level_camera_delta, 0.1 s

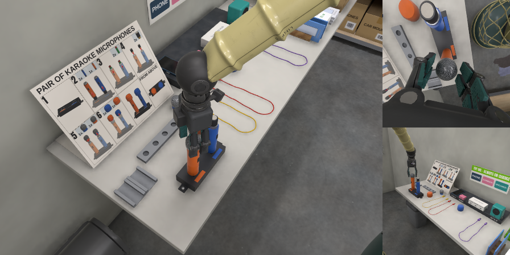R 11 618 444, -2 100 0, 38 1 -92, 56. Base. Camera 815, 1 79 62, 100 -1 0

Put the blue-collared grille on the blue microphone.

R499474507500486500502 B500500500
